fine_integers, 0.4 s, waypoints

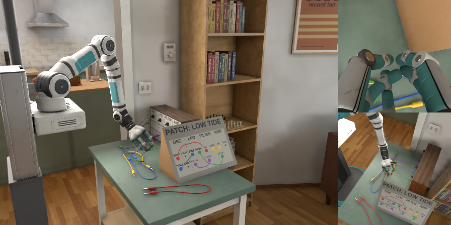R 553 75 100, 48 -47 -74, -83 -53 -20, 20, tips 0 -16 146, 16 -5 146, 10 13 146, -20 2 145, -1 8 136. Base. Camera -113 -1311 735, 48 83 -27, 86 -50 -1
55326,7542,10032,23933,-14326,10390,1994,0,-1648,14614,1551,-469,14646,1016,1344,14648,-2047,210,14464,-72,780,13595,0,0,0

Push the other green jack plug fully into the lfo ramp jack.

60545,11261,10863,26706,-10996,11132,1635,0,-1563,14589,1545,-504,14611,968,1318,14625,-1179,1103,14627,-1485,-439,14625,-5,-1,1
